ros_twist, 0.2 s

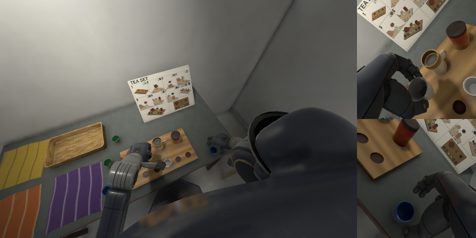R 225 -324 79, 0 0 -100, 94 34 0, 64, tips 15 7 125, 23 86 126, 7 86 125, -10 40 66, -22 39 59. L 313 33 167, 1 0 -100, -94 34 -1, 38, tips 15 -19 124, 24 -72 126, 7 -71 125, -10 -43 56, -22 -41 51. Base. Head -25 56. Camera 94 -30 740, 50 -23 -83, -42 -91 0

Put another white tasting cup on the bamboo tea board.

right_twist: {linear: {x: 0.000, y: -0.003, z: 0.002}, angular: {x: 0.00, y: 0.00, z: 0.00}}
right_gripper: {position: 0.065}
right_thumb: {thumb_x: 0.000, thumb_y: 0.000, thumb_z: 0.000}
right_index: {index_x: 0.000, index_y: 0.000, index_z: 0.000}
right_middle: {middle_x: 0.000, middle_y: 0.000, middle_z: 0.000}
right_ring: {ring_x: 0.000, ring_y: 0.000, ring_z: 0.000}
right_little: {little_x: 0.000, little_y: 0.000, little_z: 0.000}
left_twist: {linear: {x: -0.120, y: -0.043, z: -0.077}, angular: {x: 0.00, y: 0.00, z: 0.00}}
left_gripper: {position: 0.023}
left_thumb: {thumb_x: 0.000, thumb_y: 0.000, thumb_z: 0.000}
left_index: {index_x: 0.000, index_y: 0.000, index_z: 0.000}
left_middle: {middle_x: 0.000, middle_y: 0.000, middle_z: 0.000}
left_ring: {ring_x: 0.000, ring_y: 0.000, ring_z: 0.000}
left_little: {little_x: 0.000, little_y: 0.000, little_z: 0.000}
cmd_vel: {linear: {x: 0.000, y: 0.000}, angular: {z: 0.00}}
head: {pan: 0.00, tilt: 0.00}
